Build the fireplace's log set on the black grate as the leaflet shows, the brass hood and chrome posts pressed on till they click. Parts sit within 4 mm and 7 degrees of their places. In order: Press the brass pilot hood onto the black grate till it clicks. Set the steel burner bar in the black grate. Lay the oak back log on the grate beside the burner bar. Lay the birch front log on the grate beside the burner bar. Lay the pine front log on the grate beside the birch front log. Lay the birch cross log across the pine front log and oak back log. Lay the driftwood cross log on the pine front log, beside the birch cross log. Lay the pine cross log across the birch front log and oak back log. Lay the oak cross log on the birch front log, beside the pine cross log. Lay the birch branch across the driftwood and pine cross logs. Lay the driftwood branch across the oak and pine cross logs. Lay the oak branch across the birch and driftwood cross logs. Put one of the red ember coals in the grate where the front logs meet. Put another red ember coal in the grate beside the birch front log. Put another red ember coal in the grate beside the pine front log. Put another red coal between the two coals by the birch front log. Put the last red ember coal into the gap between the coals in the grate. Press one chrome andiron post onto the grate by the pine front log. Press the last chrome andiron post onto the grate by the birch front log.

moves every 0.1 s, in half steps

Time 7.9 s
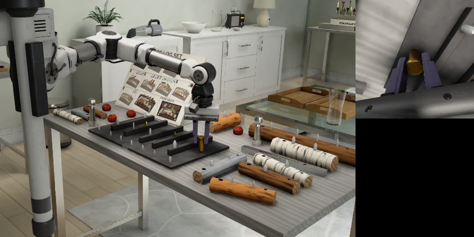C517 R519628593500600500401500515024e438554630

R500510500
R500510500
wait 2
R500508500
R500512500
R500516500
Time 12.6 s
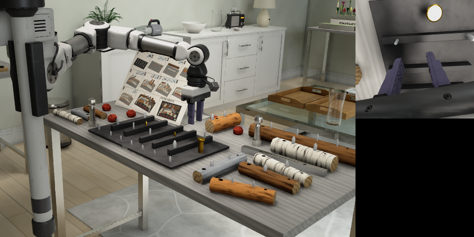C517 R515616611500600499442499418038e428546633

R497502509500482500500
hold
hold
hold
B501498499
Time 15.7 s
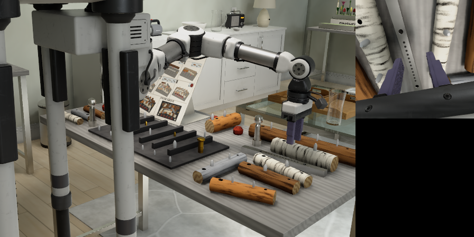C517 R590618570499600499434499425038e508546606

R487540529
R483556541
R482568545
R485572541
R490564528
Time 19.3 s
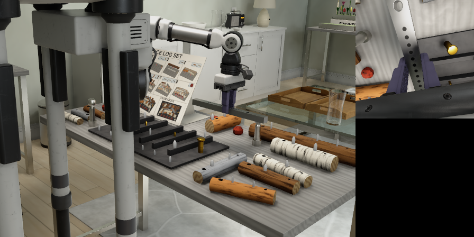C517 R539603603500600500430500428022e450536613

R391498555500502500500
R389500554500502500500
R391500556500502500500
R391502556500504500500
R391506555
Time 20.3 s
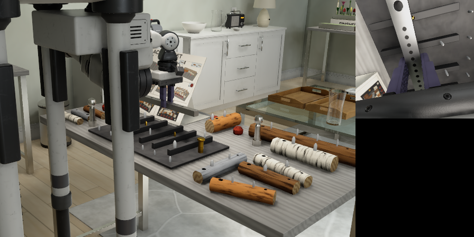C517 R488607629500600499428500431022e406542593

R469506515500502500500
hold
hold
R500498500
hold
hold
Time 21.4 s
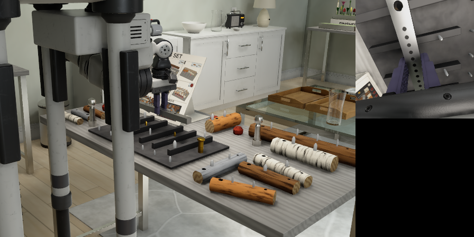C517 R485616631500600500427500431022e403547592

R501556498e500536506
R501540498
R500522500
hold
hold
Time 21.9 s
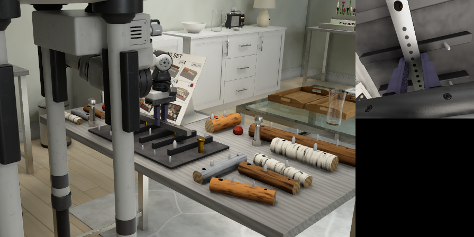C517 R485625630500600500427500431022e403552593

hold
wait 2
R501500498
R501504498
R501506498
R500508500
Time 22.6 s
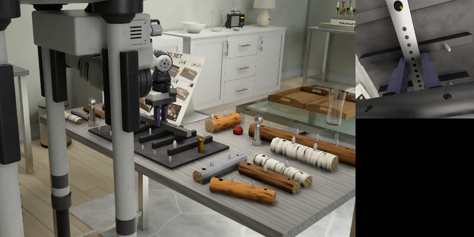C517 R485626630500600500428500431022e403553593

R500510500
R500510500
R500510500
R501510498
R501510498
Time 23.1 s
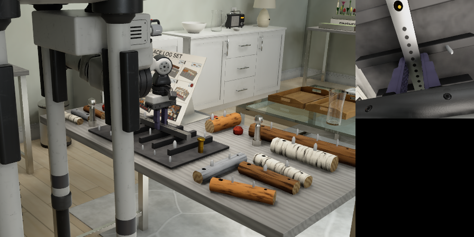C517 R485629630500600500427500431022e404554593

R501510498
R500510500
R500510500
hold
hold
R501504498499500502510
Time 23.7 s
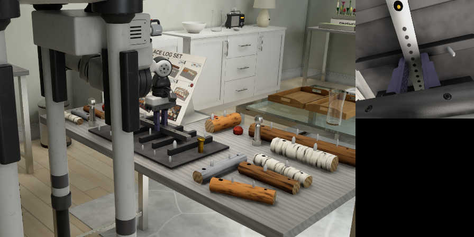C517 R485630630500600501427500431022e404555594

R501504498499500502509
hold
hold
R500500500
hold
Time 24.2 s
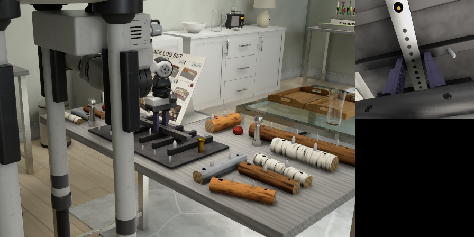C517 R485631630499600500427500431031e404555594

hold
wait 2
R500490500
R502478501499500497500
R511462500
R522448497
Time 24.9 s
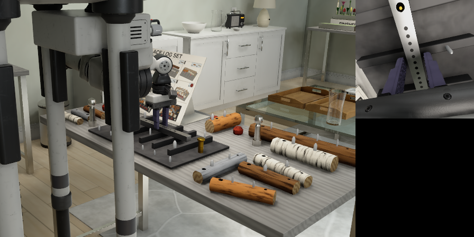C517 R485627630500600500427500431031e404553594

R543436492
R561430490
R583432487
R598438486500498500500
R608444483
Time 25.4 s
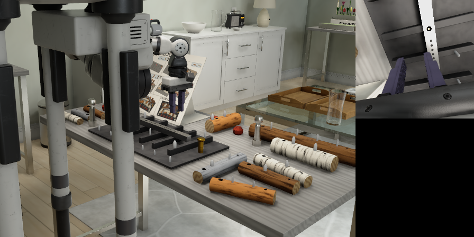C517 R502610628500600500428500431031e415545601

R610450482500498500500
R612458483500498500500
R615468482
R617478482500498500500
R619486481501498498540
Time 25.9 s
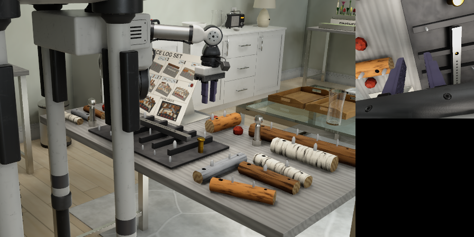C517 R530601623499600499429499430031e440539612

R621494482501498498500
R622500480
R624500481500498500500
R622500480
R621500482501498498500
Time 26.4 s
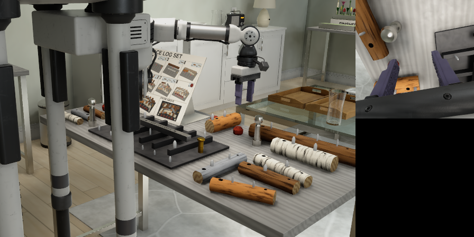C517 R560600619499600499430499429062e470539616

R621502482
R621504482503498499500
R621508482
R617512480501498498500
R612516483501498498500
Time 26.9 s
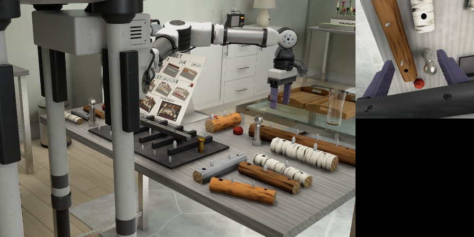C517 R590602614499600499431499427071e500543609

R596518486
R578514490
R553510495
R530506498
R513504498
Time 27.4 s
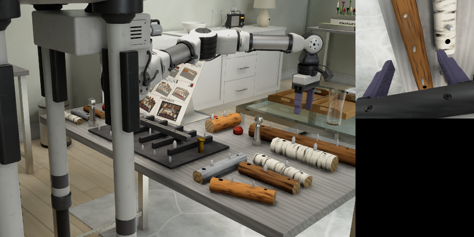C517 R608605611499600499432499427071e518547600

R504502499
hold
hold
hold
R500510500
R500524500501498498500
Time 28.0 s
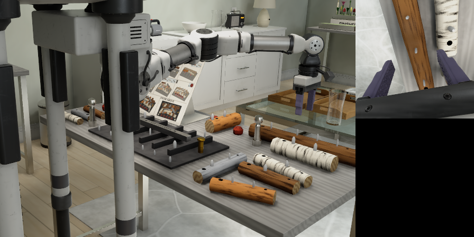C517 R608606611500600500432500427071e519547600

R499548502
R501568503
R502584501
R502588501
R500584500
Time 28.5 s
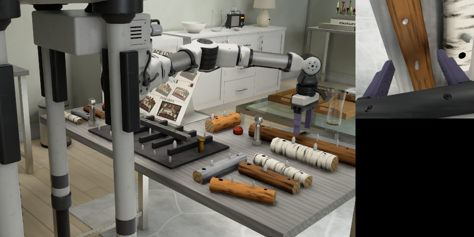C517 R608624611500600500432500426071e519556601

R499578502
R500566500
R501550503
R500532500
R500516500
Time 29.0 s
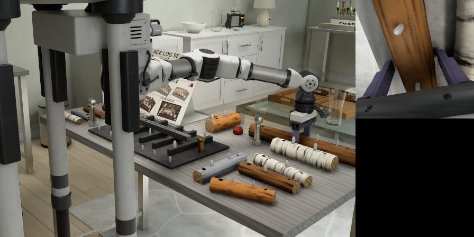C517 R609638611501600500432500426071e520563601

R500506500
hold
R500500500500498500460
R500500500500498500460
R500500500500500500460
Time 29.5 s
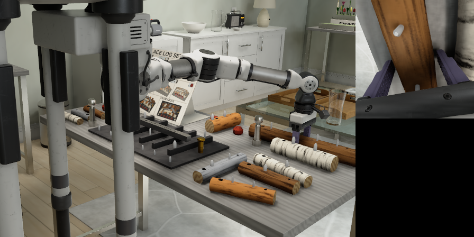C517 R609638611501600500433500426062e520564601

hold
R500500500500500500460
R500500500502500501490
R500500500502500501490
R500500500500500500490
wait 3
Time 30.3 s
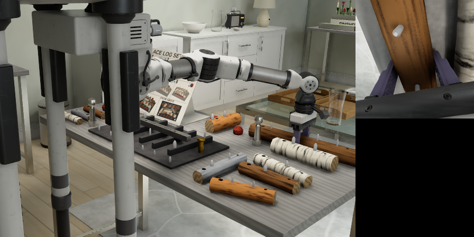C517 R608638611500600500433500426055e520564600

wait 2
R500494500
R497486501501500503500
R492470506
R485452512500500500500
R473434522
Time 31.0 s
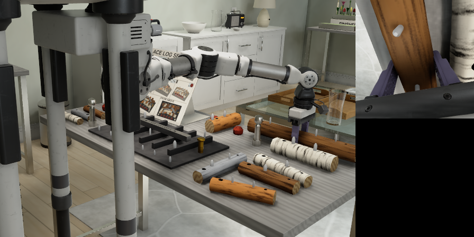C517 R606632613500600500433500426055e518561601

R461418533
R447412542
R438408548
R434412553
R434412553500502500500
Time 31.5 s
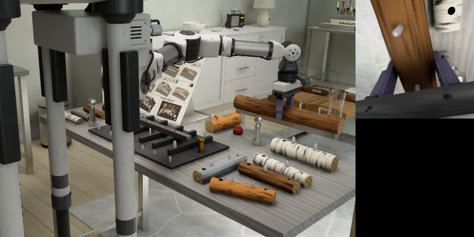C517 R593612624500600500432500426055e505550609

R431414552
R427418550
R420432546499500502500
R413448541
R402466535
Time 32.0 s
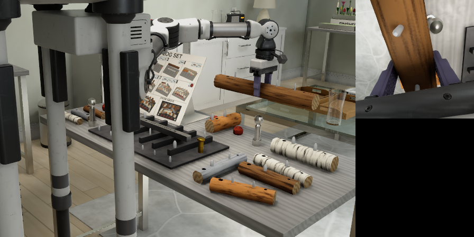C517 R573596636500600500432500427055e487541613

R393478532500500500500
R386488527
R383494524500502500500
R382496521
R381496523
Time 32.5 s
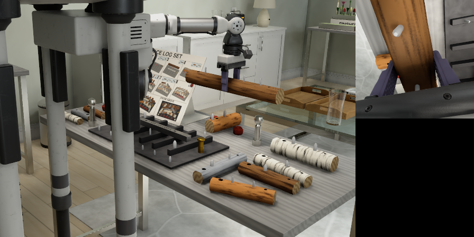C517 R544594642500600501430501428055e460538615

R382496521497500501500
R383498520
R383502513
R383506507500500500500
R386510498500502500500
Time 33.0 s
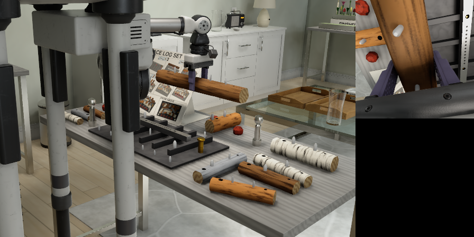C517 R515595645500600500430500429055e435538610

R393512491
R409512489
R427510491
R451506493
R470502496
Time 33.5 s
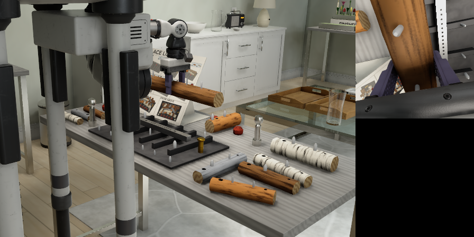C517 R496598643500600500430500429055e417540601

hold
R496496499
hold
hold
R498510499
R498528499
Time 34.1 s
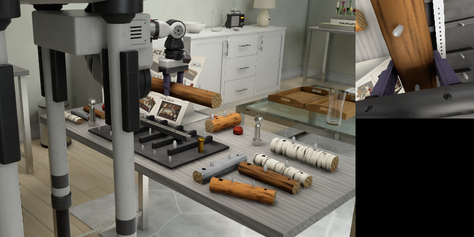C517 R495600643500600500430500429055e415540600

R498556499
R498574499
R499584497
R496578499
R498556499500502500500
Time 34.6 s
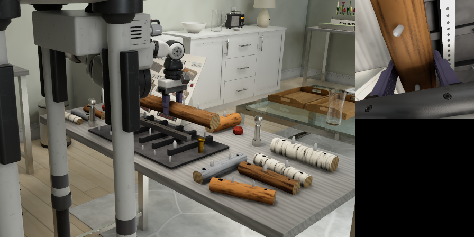C517 R495619643500600500430500429055e415549602

R498530499
R500508500
hold
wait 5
R500494500
hold
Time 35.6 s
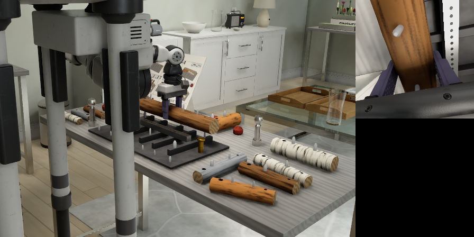C517 R495622643500600500429500429055e415551602

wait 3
R501498498
R501502498497498501500
R501506498
R500508500
R500508500
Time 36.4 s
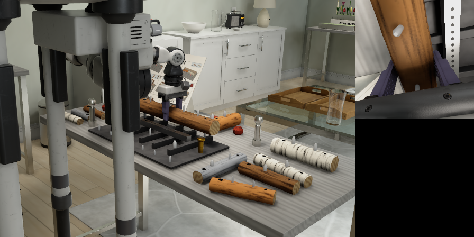C517 R495623643499600499430499429055e415552603

R501508498
R501508498
R500508500
R500508500
R500508500
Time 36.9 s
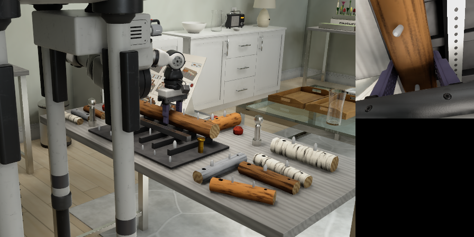C517 R495626643499600499430499429055e416553603

R500508500
R498508499
R498508499
R500508500
R500504500
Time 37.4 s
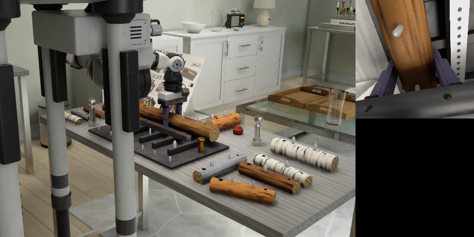C517 R495629643500600499430499429055e416555603

hold
R500498500
hold
hold
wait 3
R500500500502500501510
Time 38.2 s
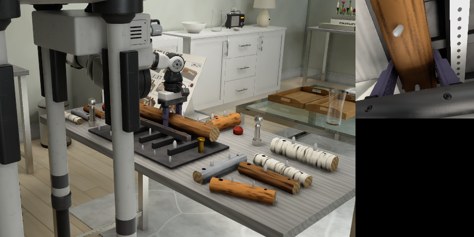C517 R495629643500600499430499429055e416554603

R500500500502500501508
hold
R500500500500500500500
hold
hold
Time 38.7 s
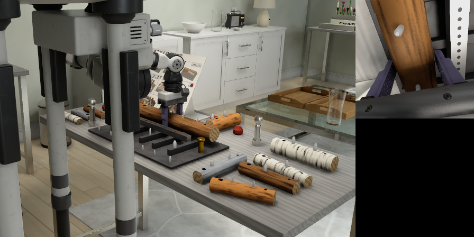C517 R495629643500600500430500429063e415555603

hold
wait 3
R500492500
R500480500
R503462499
R508446494
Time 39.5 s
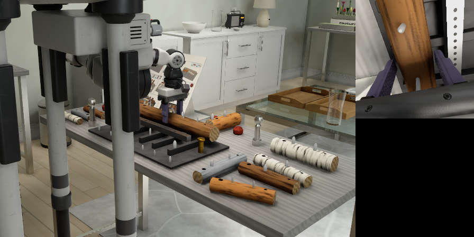C517 R495624642500600500430500429063e415553603

R522436487
R538434477
R559444466
R576456455
R589466447500502500500
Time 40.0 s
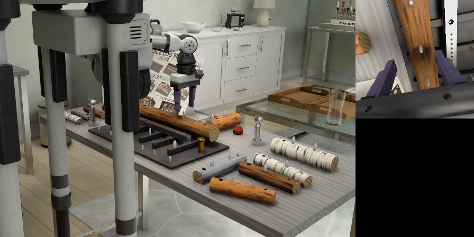C517 R508610635499600500430500429063e422545605

R597474443
R602480441
R603486439
R601490438
R601492438500500500504
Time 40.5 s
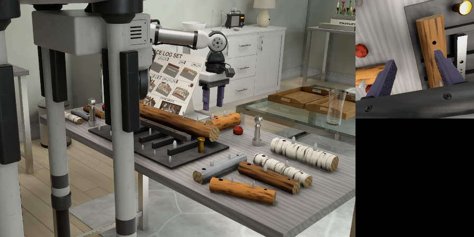C517 R533606620499600500429499429063e441541613

R601496438
R603498439501502498500
R602500441
R602500441
R603500439
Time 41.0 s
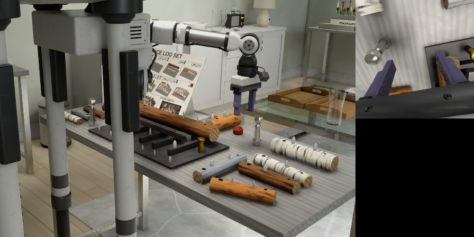C517 R558606605499600500429500430067e466540616

R603500439
R601504438
R600508440500502500500
R600514440
R597520441501502498500
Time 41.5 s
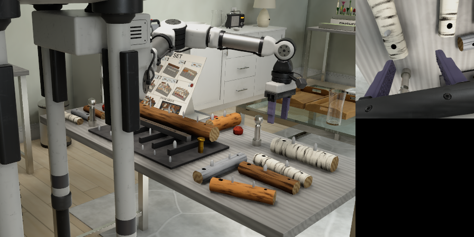C517 R584608590499600500428499431067e494542612

R592528444
R587532446
R576532455
R560528464
R540518478
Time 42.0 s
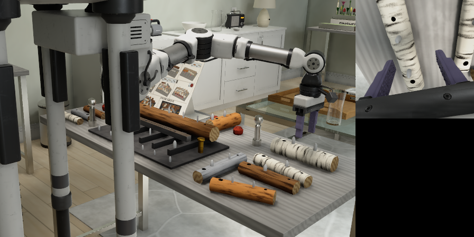C517 R602615579499600500428499431067e515547603

R524510487
R510504495
R503502497
hold
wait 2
R499508508
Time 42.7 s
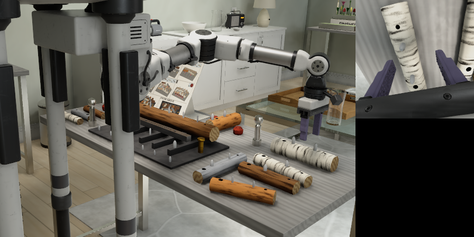C517 R604616577500600500428500431067e518548601

R497518520
R494538534500502500500
R493554542
R492568540
R494572528
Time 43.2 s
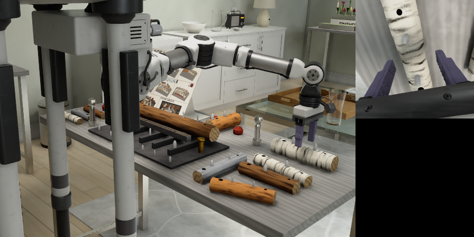C517 R603626585499600500427500431067e516554603

R498566512
R501554504
R500536500
R500520500
hold
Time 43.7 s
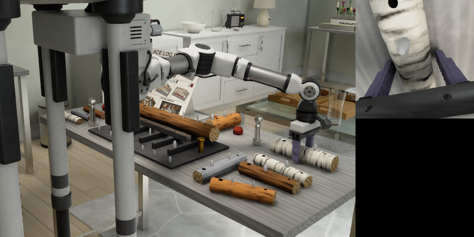C517 R603638587500600500427500432067e516560603

hold
R500500500500500500460
R500500500500500500460
R500500500500500500460
R500500500500500500460
R500500500500500500460
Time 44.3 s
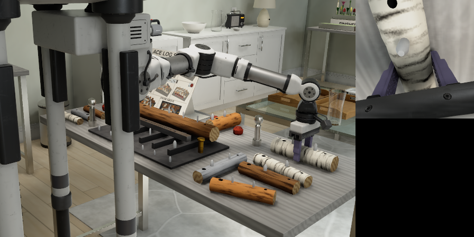C517 R603638587500600500427500432051e516560603

R500500500500500500490
R500500500500500500490
R500500500500500500490
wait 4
R494492500500496500500
R487484502500490500500
R475466506501478498500
R461450507499468497500
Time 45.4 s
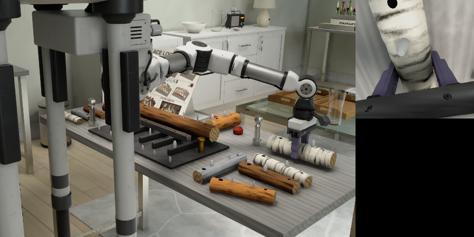C517 R599634587500600500434501424051e514558605

R447430513498454499500
R436418513499446502500
R429410513499440502500
R423408513500438500500
R422410515498436499500
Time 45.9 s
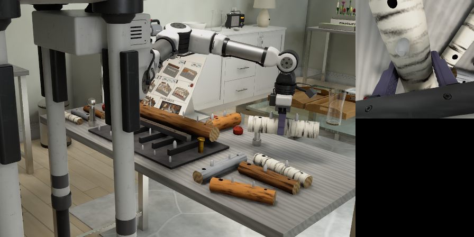C517 R583614590501600500477500403051e497544611

R422418515500436500500
R421434514499434502500
R418450515499432502500
R416468516498428499500e413474507
R414482516498428499500e411504513
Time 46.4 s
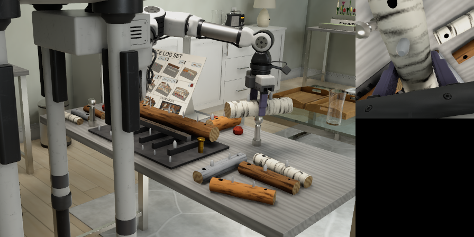C517 R562601594501600500535500406051e477532613

R414492516498428499500e409510510
R413496518499428502500e413494501
R413498518499426502500e413486492
R412498515499426502500e413508494
R412498515500426500500e408512490
